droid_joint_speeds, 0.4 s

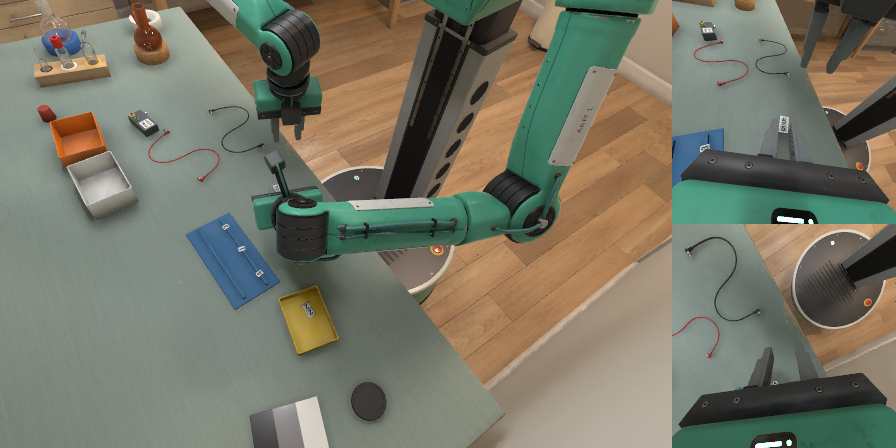R joints 83 16 -115 115 -103 75 -140, 384 -32 92, -7 -13 -99, -89 46 0, 32. L joints 18 18 -29 91 79 -92 98, 463 46 47, -34 -74 -58, -91 42 0, 15. Torso joints 736. Camera 731 430 631, -43 -37 -82, -75 66 9

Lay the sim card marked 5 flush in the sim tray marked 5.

[0.01, -0.05, 0.01, -0.01, 0.07, 0.06, 0.02, 0.71, 0.02, 0.23, 0.28, -0.18, 0.18, -0.01, -0.13, 0.91, 0.000]
